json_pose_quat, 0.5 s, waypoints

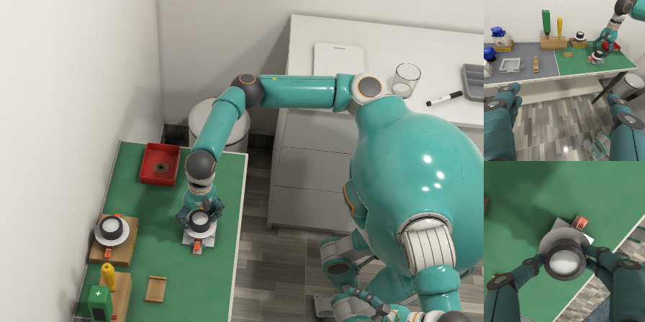R 563 -24 848, 0 1 -100, -94 -35 0, 57, tips 0 -38 146, 12 36 147, -12 36 147. L 295 384 1034, 71 -40 -58, -46 -89 5, 126, tips 0 75 145, 12 -74 147, -12 -74 147. Base. Camera 673 905 2305, -14 -60 -79, -99 14 6
{"right": {"position": [0.563, -0.024, 0.848], "rotation": [0.005, -0.820, 0.572, 0.004], "gripper": 0.057, "thumb": [0.000, -0.038, 0.146], "index": [0.012, 0.036, 0.147], "middle": [-0.012, 0.036, 0.147]}, "left": {"position": [0.295, 0.384, 1.034], "rotation": [0.131, 0.866, -0.200, 0.439], "gripper": 0.126, "thumb": [0.000, 0.075, 0.145], "index": [0.012, -0.074, 0.147], "middle": [-0.012, -0.074, 0.147]}, "base": [0.000, 0.000, 0.000]}

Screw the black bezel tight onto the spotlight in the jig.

{"right": {"position": [0.562, -0.024, 0.848], "rotation": [0.003, -0.898, 0.441, 0.003], "gripper": 0.036, "thumb": [0.000, -0.013, 0.139], "index": [0.012, 0.018, 0.143], "middle": [-0.012, 0.017, 0.143]}, "left": {"rotation": [0.130, 0.865, -0.200, 0.440]}}
